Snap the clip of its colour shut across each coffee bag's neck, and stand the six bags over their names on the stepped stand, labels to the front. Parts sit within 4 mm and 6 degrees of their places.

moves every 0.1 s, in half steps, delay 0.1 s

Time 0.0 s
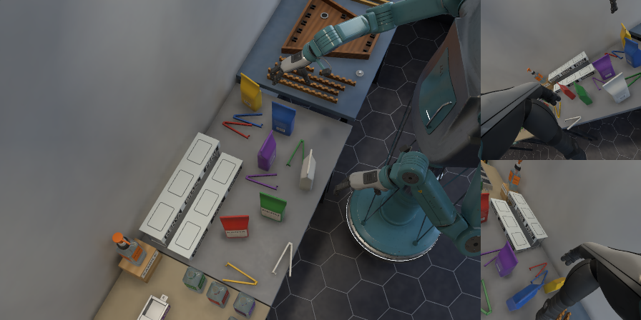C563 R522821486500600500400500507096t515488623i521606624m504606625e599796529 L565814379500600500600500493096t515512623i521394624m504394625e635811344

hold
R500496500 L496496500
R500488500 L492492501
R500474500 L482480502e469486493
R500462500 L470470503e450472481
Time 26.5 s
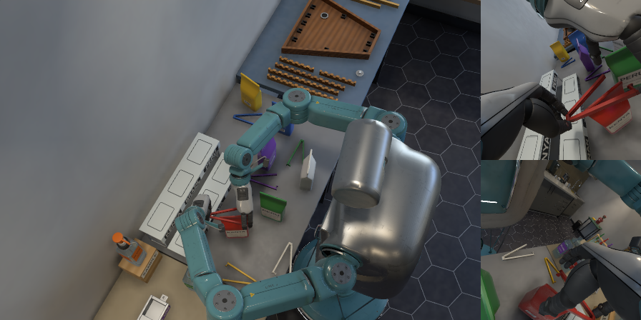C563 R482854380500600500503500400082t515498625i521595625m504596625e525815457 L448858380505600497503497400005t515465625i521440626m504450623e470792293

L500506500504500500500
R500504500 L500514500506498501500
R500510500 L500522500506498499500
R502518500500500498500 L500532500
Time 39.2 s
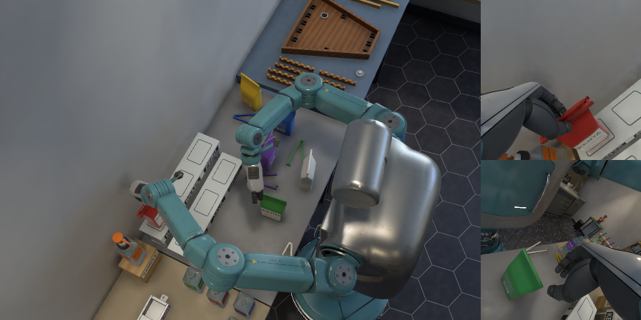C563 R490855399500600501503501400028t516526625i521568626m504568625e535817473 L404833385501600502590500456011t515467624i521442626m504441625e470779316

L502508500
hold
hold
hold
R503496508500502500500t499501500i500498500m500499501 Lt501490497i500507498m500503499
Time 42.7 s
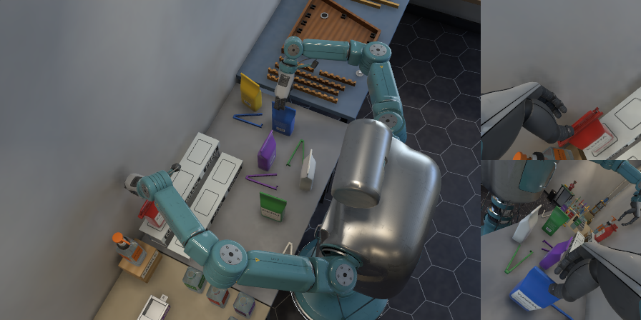C563 R516861490500600500455500411020t515529624i521564625m504564625e593814500 L404821385501600502590500456028t515475625i521431626m504432626e471774317

R500518500
R500510500
hold
hold
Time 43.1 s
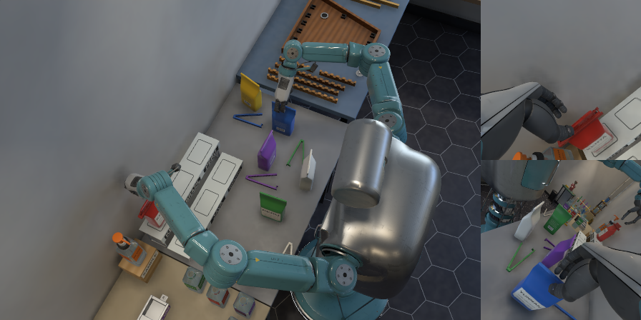C563 R516865490500600500456500410020t515529624i521564625m504564625e593815500 L404821385501600502590500456028t515475625i521431626m504432626e471774317

hold
Rt500505500i500495500m500495500
hold
Ri500495500m500495500
Rt500504500i500495500m500494500
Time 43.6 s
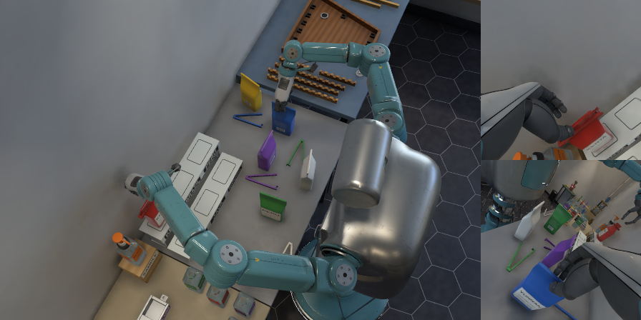C563 R516865490500600500456500410011t516533624i521560625m504559626e593815500 L404821385501600502590500456028t515475625i521431626m504432626e471774317

Rt500504500i500495500m500495500
Rt500504500i500494500m500494500
Rt500504500i500494500m500497500
Rt500502499i500498499m500499499
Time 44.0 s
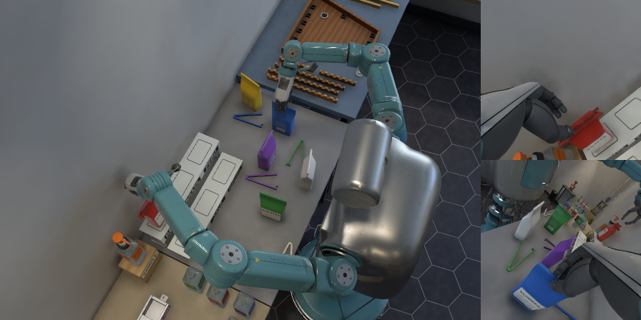C563 R516865490500600500456500410004t516536625i521555626m504555626e593815500 L404821385501600502590500456028t515475625i521431626m504432626e471774317

Rt500506498i500497498m500498498
Rt500510496i499495497m500497498
R500496500t501511496
R500490500i499494498
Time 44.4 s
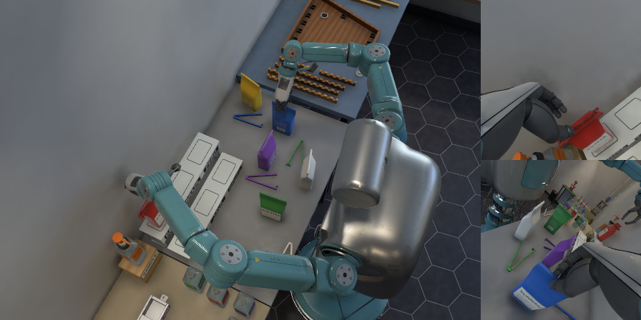C563 R516865490500600500456500410003t515537624i521555625m504555625e593815500 L404821385501600502590500456028t515475625i521431626m504432626e471774317

R500480500t501509497m500496498
R500470500
R498468500i500493497
R500476500
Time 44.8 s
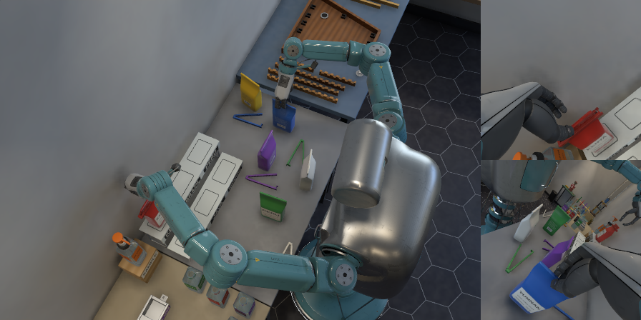C563 R516860490500600500456500410002t516538624i521555625m504554625e593814500 L404821385501600502590500456028t515475625i521431626m504432626e471774317

R498486500500502500500
R494492501500506500500
R488496503500510500500
R483498504500514500500
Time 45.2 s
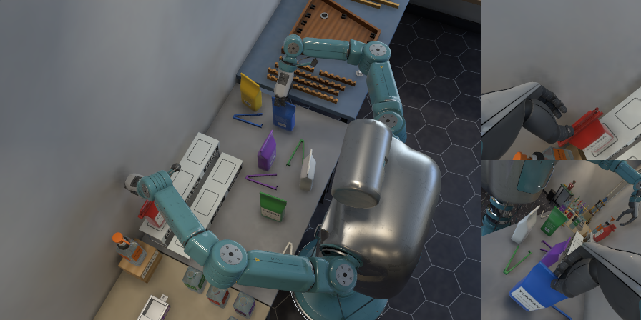C563 R515858490500600500452500412002t516537624i521554625m504554625e592813500 L404821385501600502590500456028t515475625i521431626m504432626e471774317

R478498504500518500500
R471498505500524500500
R465498504500530502500
R459500506500534502500
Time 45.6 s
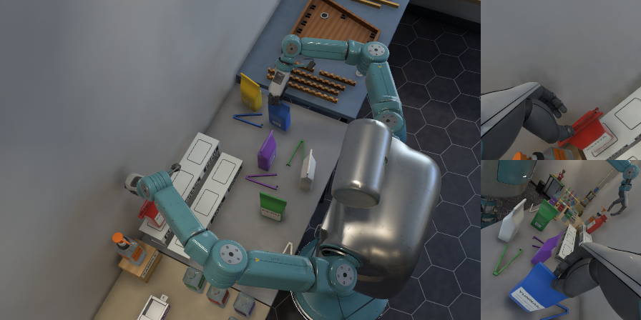C563 R509858491500600500439500421002t516537624i521554625m504554625e591814500 L404821385501600502590500456028t515475625i521431626m504432626e471774317

R457500508500536500500
R455500507500538500500
R455498505500540500500
R458498502500540500500
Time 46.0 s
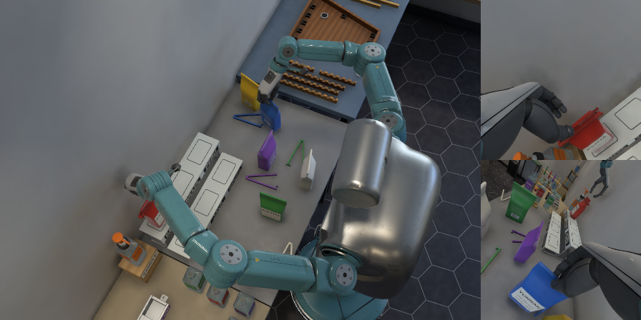C563 R500858493501600500420500441002t516537624i521554625m504554625e588814500 L404821385501600502590500456028t515475625i521431626m504432626e471774317

R462498496500540500500e494492499
R465498492500540502500e492490501
R467498489500540502500
R470500483500540500500
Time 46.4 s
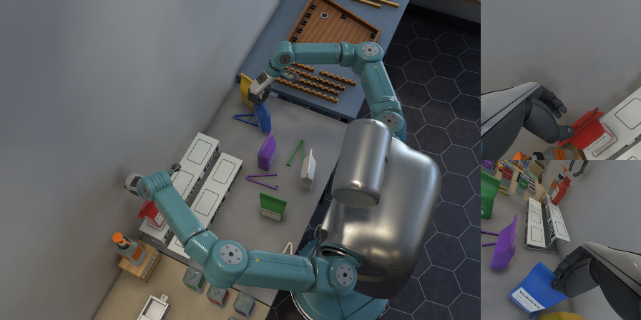C563 R493858492500600499406500466002t516537624i521554625m504554625e586813500 L404821385501600502590500456028t515475625i521431626m504432626e471775317

R472498477500540500500
R477498473500540500500
R479498468500540500500
R482498464500540500500
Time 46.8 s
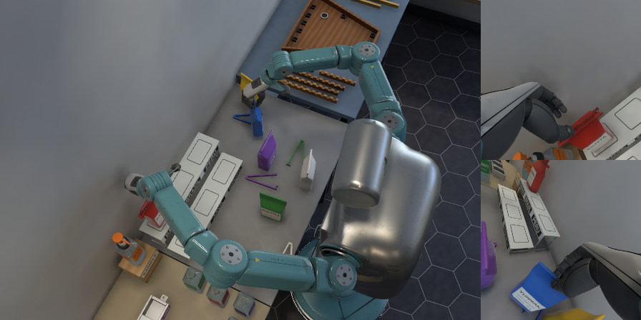C563 R487858486500600500400500494002t516537624i521554625m504554625e583813500 L404821385501600502590500456028t515475625i521431626m504432626e471775317

R484498460500540500500
R486500458500540500500
R488500459500538500500
R488502461500536500500
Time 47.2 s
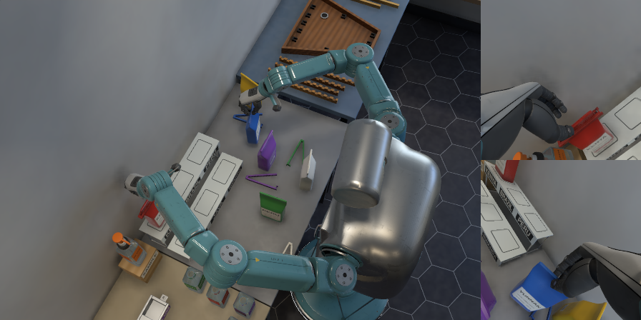C563 R484858478500600500402500521002t516537624i521554625m504554625e577813499 L404821385501600502590500456028t515475625i521431626m504432626e471775317

R489502467500532500500
R491504473500526500500
R492504479500520500500
R494506483500516500500
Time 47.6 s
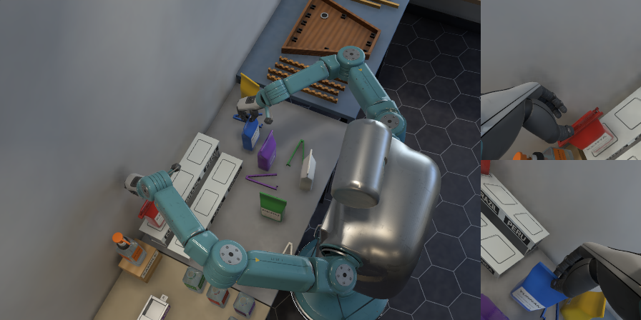C563 R482859472500600500408500540002t516537624i521554625m504554625e570814497 L404821385501600502590500456028t515475625i521431626m504432626e471775317

R497508488500510500500
R499510494
R500508498500502500500
hold
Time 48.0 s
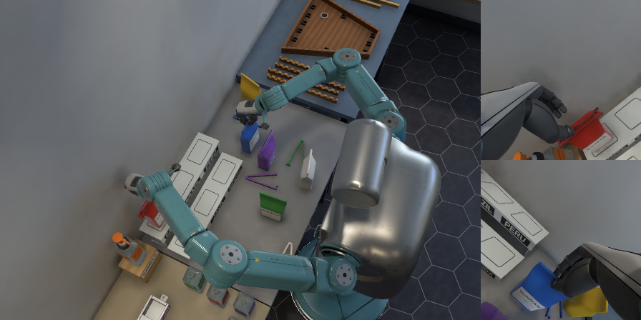C563 R482861470500600500410500545002t516537624i521554625m504554625e568816496 L404821385501600502590500456028t515475625i521431626m504432626e471775317

hold
hold
R500502498
R500506498
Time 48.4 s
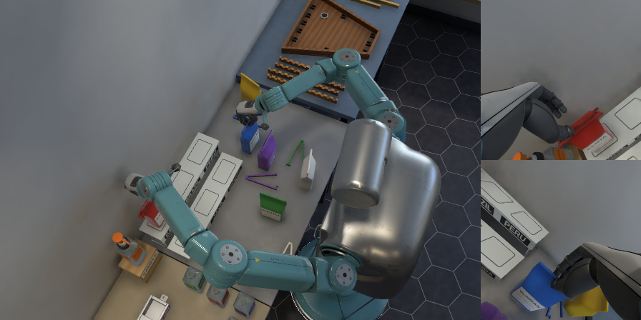C563 R482861470500600500410500545002t516537624i521554625m504554625e568816496 L404821385501600502590500456028t515475625i521431626m504432626e471775317

R500512498500498500500e502498500
R500516498
R500514500500498500500
R500514500
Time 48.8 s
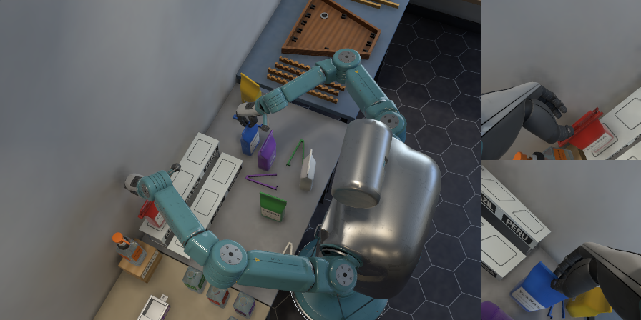C563 R482864470500600500410500544002t516537624i521554625m504554625e568816496 L404821385501600502590500456028t515475625i521431626m504432626e471774317

R498510500
R500506500
hold
hold
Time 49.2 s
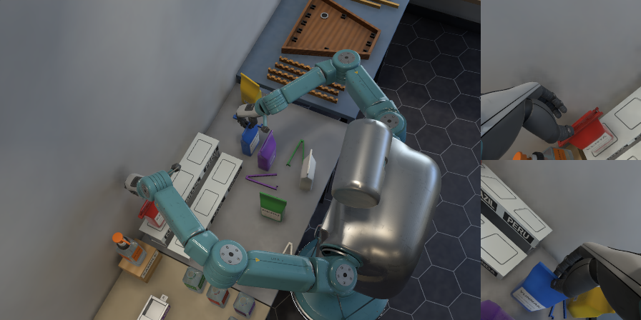C563 R482865470500600500410500543002t516537624i521554625m504554625e569817496 L404821385501600502590500456028t515475625i521431626m504432626e471774317

hold
R500504500t500504499i500497499m500498500 L508500497
Rt500501500i500501500m500500501 L517500492
Rt500499500m500501500 L534500483
Rt500499500i500502500m500502500 L549500477e515474453
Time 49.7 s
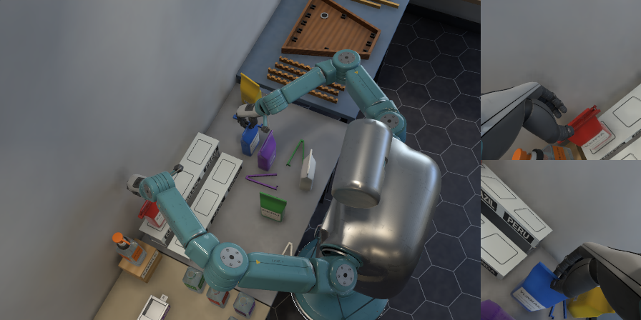C563 R482865470500600500410500543004t515536624i521555625m504555626e569817496 L407821383501600502590500456028t515475625i521431626m504432626e472773313

Rt500498500i500502500m500503499 L557500474
Rt500497500i500503500m500503500 L555500473
R500492500t500492500i500508500m500509500 L542500480e508498461
R500480500i500508500 L526500487e501508474
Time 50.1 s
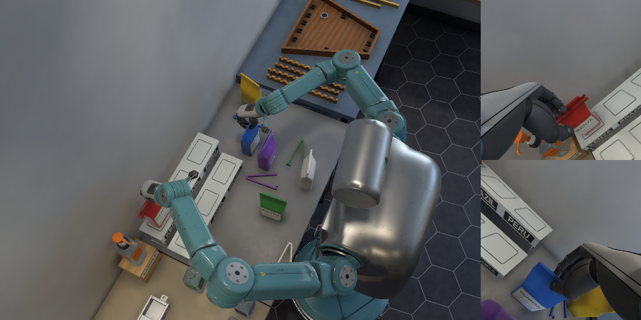C563 R482865470500600500410500543012t515532624i521559625m504559625e569817496 L418821378501600502590501456028t515475625i521431626m504432626e475769302

R498462502 L511500495
R498446502t500499500 L504500498
R500438500
R500440498
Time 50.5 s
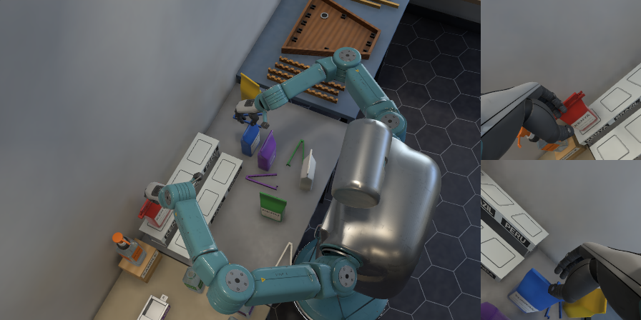C563 R482855470500600500410500543022t515528624i521565625m504565625e568813496 L420821378501600502590500456028t515475625i521431626m504432626e475770301

R500454500
R500470500
hold
R500496500
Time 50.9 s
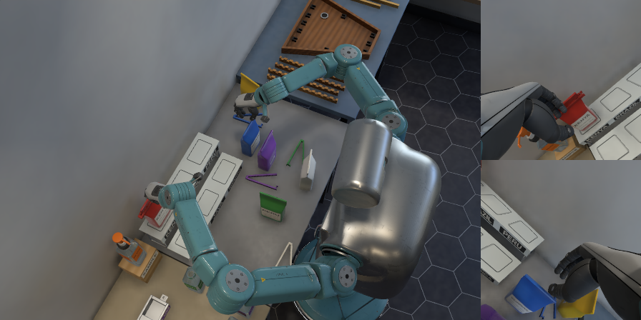C563 R482848470500600500410500543022t515528624i521565625m504565625e567810496 L420821378501600502590500456028t515475625i521431626m504432626e475770301

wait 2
B501498497
B502491487
B504480473
B507470458
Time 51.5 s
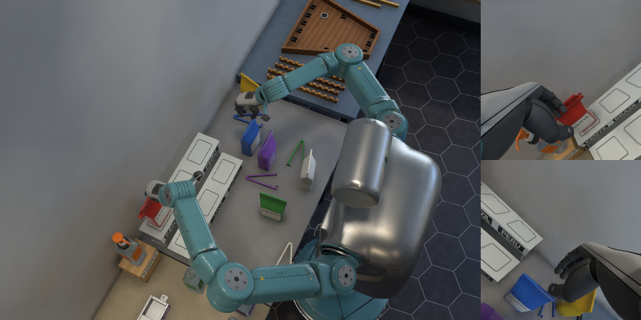C563 R485848474500600500411500546022t515528624i521565625m504565625e573810500 L420821383501600503589500454028t515475625i521431626m504432626e474770309

B508462447
B509456438
B510451431
B510448427
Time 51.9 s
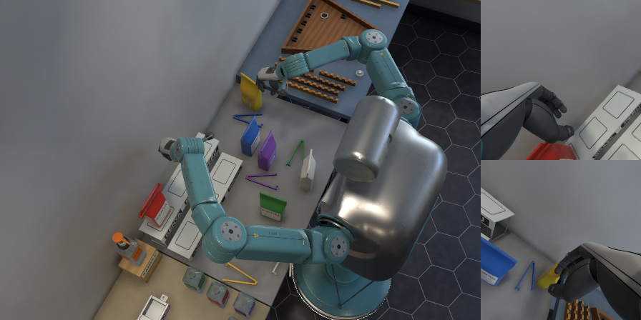C563 R510848506500600500420500560022t515528624i521565625m504565625e604810518 L431821428502600502580500440028t515475625i521431626m504432626e471770348

B510447427
B509449429
B509454434
B508460442
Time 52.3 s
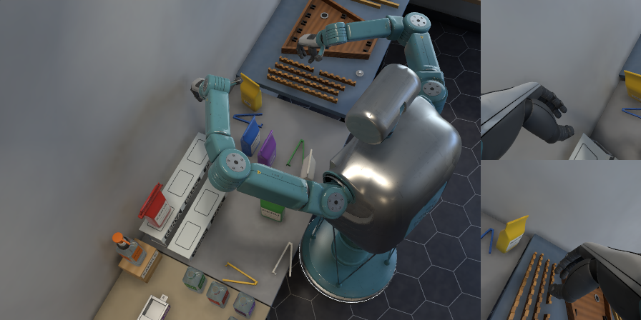C563 R550849541500600499435500576022t515528624i521565625m504565625e643810531 L456821481502600501565500424028t515475625i521431626m504432626e477770393

B507467453
B505476466
B503486480
hold
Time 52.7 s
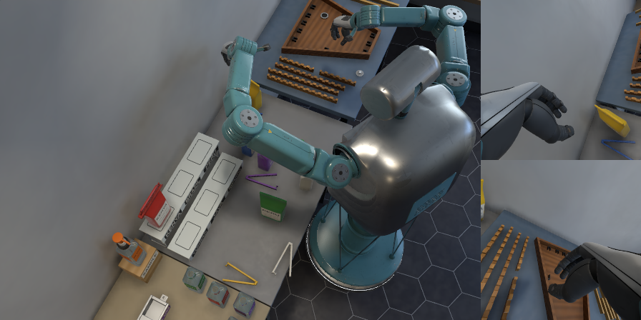C563 R577849556500600499445500584022t515528624i521565625m504565625e664810534 L476821510502600501554500416028t515475625i521431626m504432626e483770416

hold
hold
hold
hold
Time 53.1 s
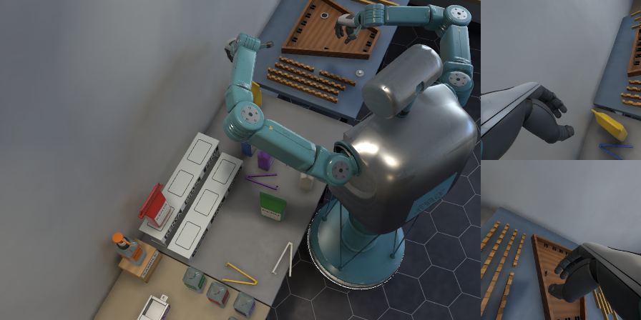C563 R577848556500600500446500584022t515528624i521565625m504565625e664810534 L476821509502600501554500416028t515475625i521431626m504432626e483770415

hold
hold
hold
hold
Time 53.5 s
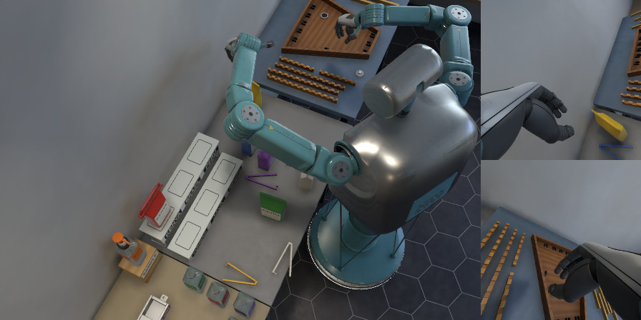C563 R577848556500600500446500584022t515528624i521565625m504565625e664810534 L476821510502600501554500416028t515475625i521431626m504432626e483770415

L498510500500502500500t501498500i500502500m500502500
L496522500500506500500
L492542497500512500500
L490560497500518500500t500499500
L486584497500526500500
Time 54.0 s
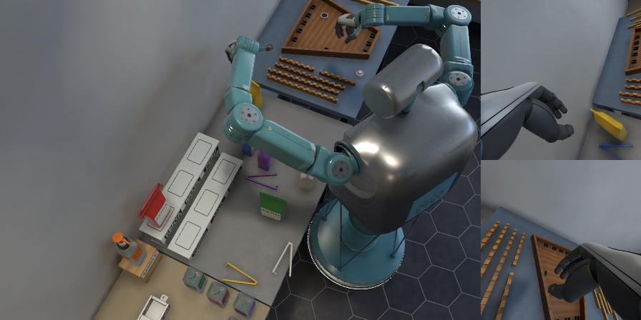C563 R577848556500600500446500584022t515528624i521565625m504565625e664810534 L475827510502600501549500413025t515473625i521433626m504434626e481775414

L482600496500530498500e477554494
L481610494500534498500e478558496
L481612494500534500500e482560500
L483614494500534500500
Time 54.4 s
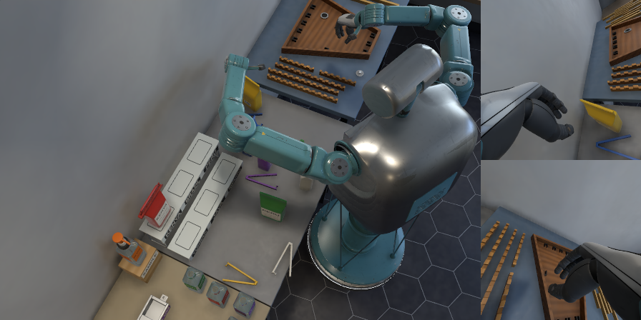C563 R577848556500600500446500584022t515528624i521565625m504565625e664810534 L472847509503600500528500404024t515473625i521433626m504434626e476786414

L480614496500534500500
L480614496502534500500
L480614496502534500500
L483612494500532500500
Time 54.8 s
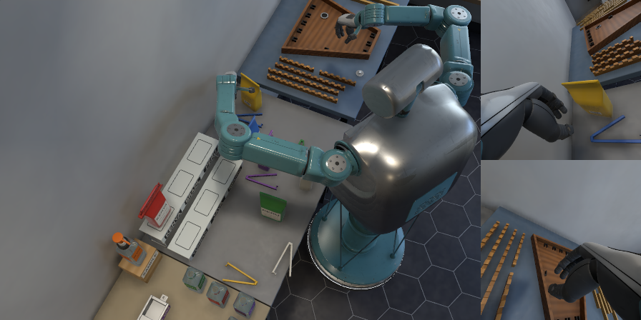C563 R577848556500600500446500584022t515528624i521565625m504565625e664810534 L468871508503600500504500400024t515473625i521433626m504434626e474804416

L484606496500530500500e511584525
L488592497500522500500e516568524
L494574499502512500500e516552520
L498550500
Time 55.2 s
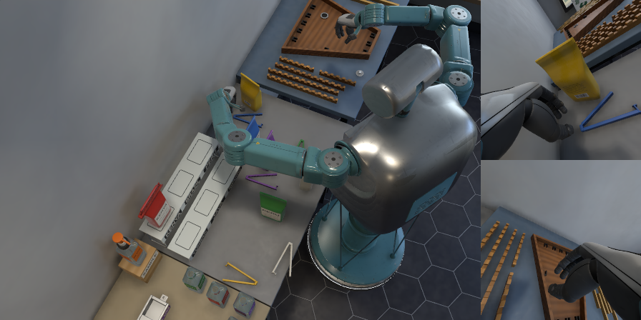C563 R577848556500600500446500584022t515528624i521565625m504565625e664810534 L465892507504600499487500401024t515473625i521433626m504434626e477818421

L500532500
L500516500
hold
hold
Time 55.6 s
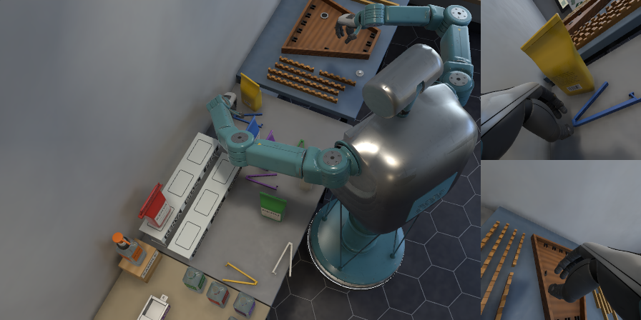C563 R577848556500600500446500584022t515528624i521565625m504565625e664810534 L465898507504600500486500401024t515473625i521433626m504434626e478821422

hold
L498504500
L498508500498502500500
L500516498
L500522498
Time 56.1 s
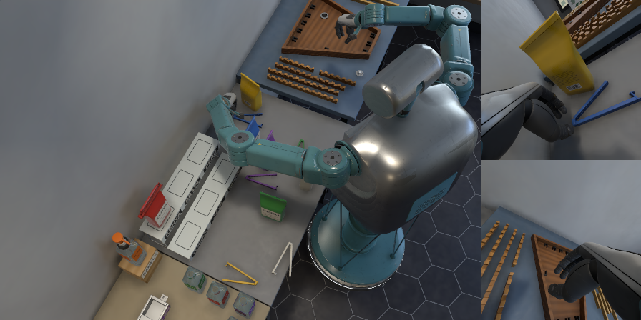C563 R577848556500600500446500584022t515528624i521565625m504565625e664810534 L464899507504600499485500401024t515473625i521433626m504434626e479823423

L498524498500500502500
L500522500
L500516500
L500510500
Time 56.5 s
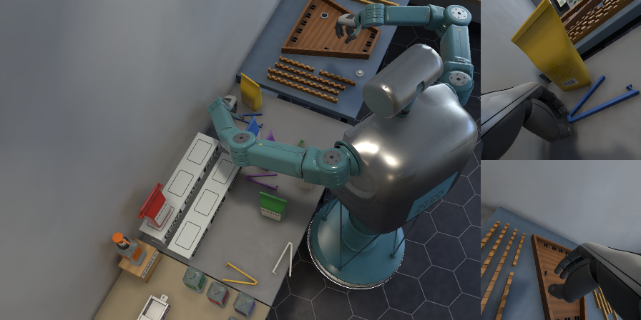C563 R577848556500600500446500584022t515528624i521565625m504565625e664810534 L464903507503600499485499401024t515473625i521433626m504434626e480825424

L500506500
hold
hold
hold
Lt500494500i500508500m500506500
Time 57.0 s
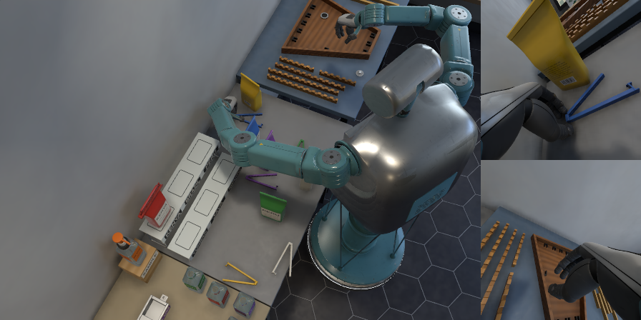C563 R577848556500600500446500584022t515528624i521565625m504565625e664810534 L464904507503600499485499401024t515473625i521434626m504434626e480826424

hold
Li500508499m500506500
Lt500495500i500509499m500506500
Lt500499500i500503499m500506500
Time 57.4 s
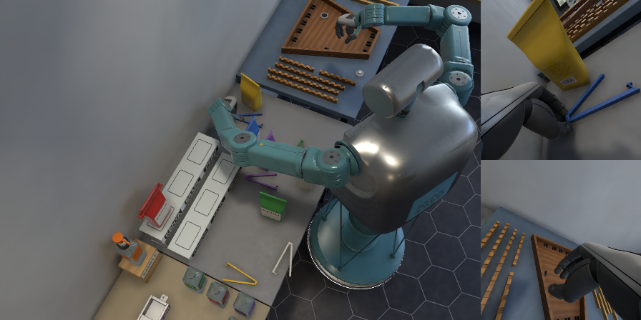C563 R577848556500600500446500584022t515528624i521565625m504565625e664810534 L464904507503600499485499401012t515468625i521441626m504441626e480826424

Lm500506499
Lm500506499
Lt500493498i499506498m500501499
Lt501487496i499510497m501501499
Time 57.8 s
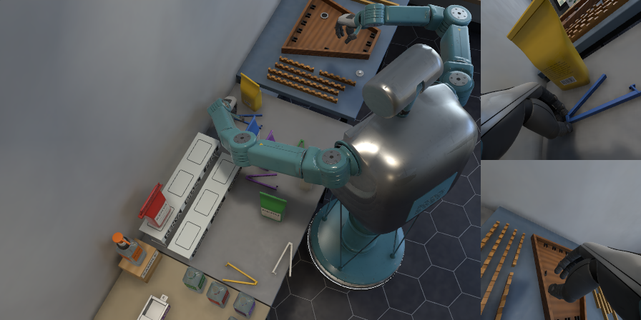C563 R577848556500600500446500584022t515528624i521565625m504565625e664810534 L464904507503600499485499401009t515468625i521441626m504448625e480826424

Lt502482494i499514496m501502498
L500496498t503482494i499514495
L499490494
L499482488t504485495i498515494
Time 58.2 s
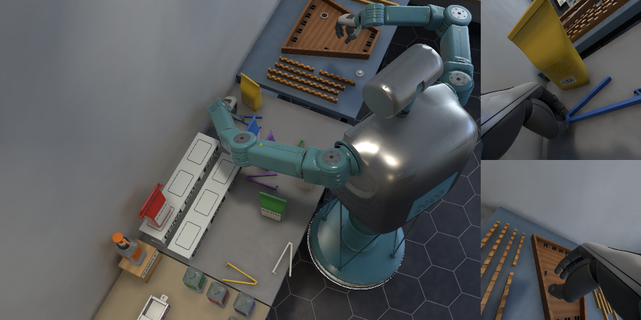C563 R577848556500600500446500584022t515528624i521565625m504565625e664810534 L464904506503600499485499401005t513465624i522441626m505449623e480825423

L500474484
L498460482
L498446480
L498430482e479450468
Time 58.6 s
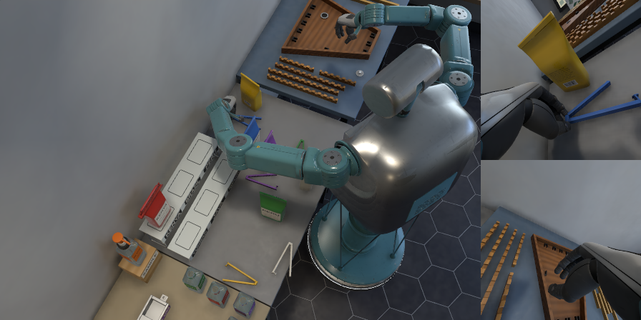C563 R577848556500600500446500584022t515528624i521565625m504565625e664810534 L464896502503600499485499401005t513465624i521441626m505449623e476820417

L499418488e483446472
L500402496e488444477
L500392498e492442477
L500386500e493446485
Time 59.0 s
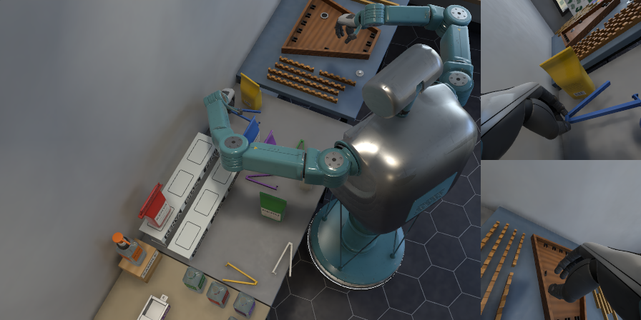C563 R577848556500600500446500584022t515528624i521565625m504565625e664810534 L464876501503600499485500401005t513465624i521441626m505449623e473808411

L500386500e497448486
L500390500e499452490
L500398500e503454490
L500414500
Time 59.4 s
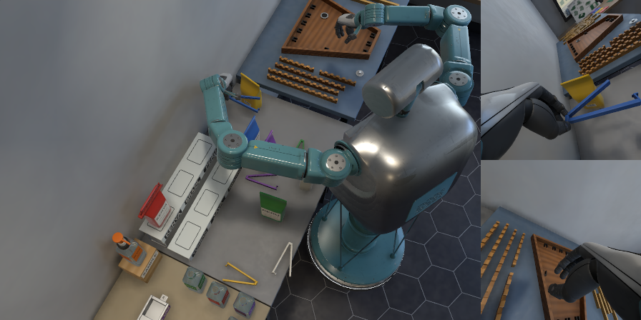C563 R577848556500600500446500584022t515528624i521565625m504565625e664810534 L464854501503600499485499401005t513465624i521441626m505449623e473798409

L500424502
L500442500
L500454502
L500468500
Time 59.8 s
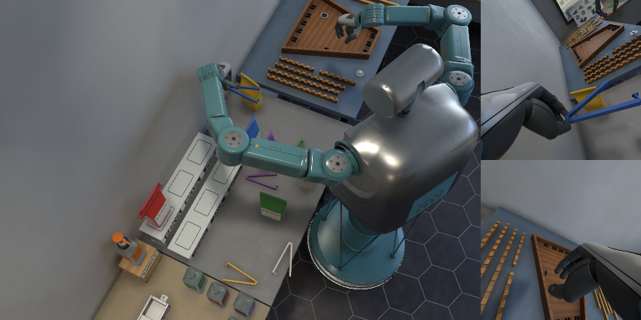C563 R577848556500600500446500584022t515528624i521565625m504565625e664810534 L464841501503600499485499401005t513465624i521441626m505449623e474793409

L500480500
hold
hold
hold
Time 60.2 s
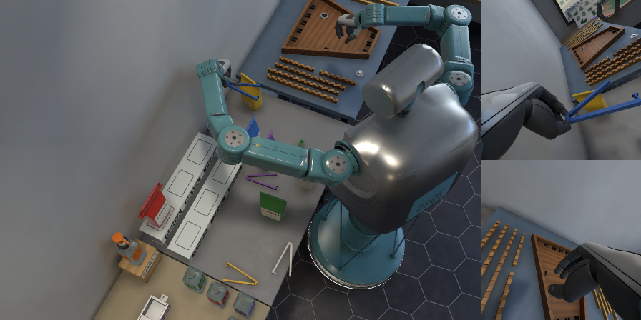C563 R577848556500600500446500584022t515528624i521565625m504565625e664810534 L464838501503600499485499401005t513465624i521441626m505449623e474792409

L500500500 B500500503
Lt505485496i500516494 B500500510
B500500522
B500501534
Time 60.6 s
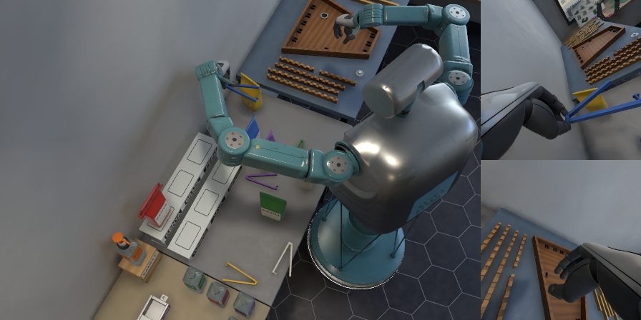C563 R573848555500600500443500582022t515528624i521565625m504565625e660810535 L461838496503600499488499401005t514465624i522441626m505449623e474792405

B500501544
B500501553
B500501561
B501501568
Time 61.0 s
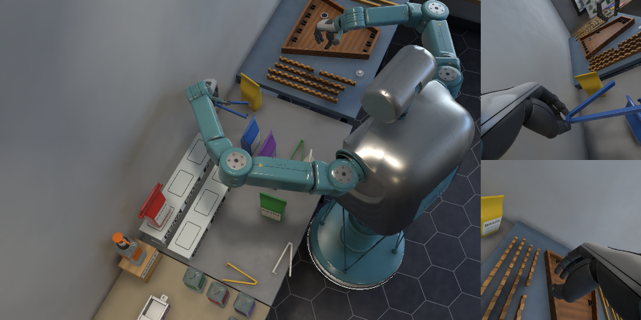C563 R551848548500600500431500572022t515528624i521565625m504565625e640810542 L450838473503600499503499400005t514465624i523441626m505449623e477792384

B501501573
B500501576
Lt506485495i497517493 B500501578
B500501578
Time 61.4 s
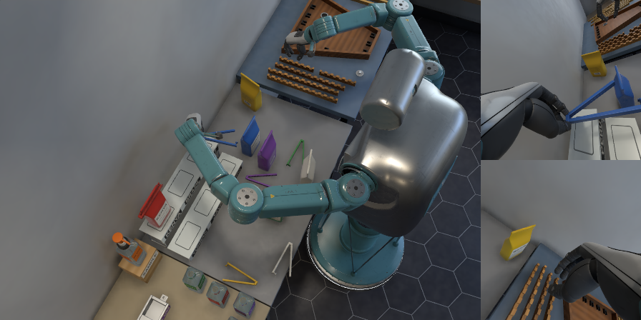C563 R521848532500600500416501555022t515528624i521565625m504565625e609810546 L440838435503600500526499403005t514465624i523441626m505449623e486792355

B500501575
Li498516494 B500501571
B501500566
B501500559
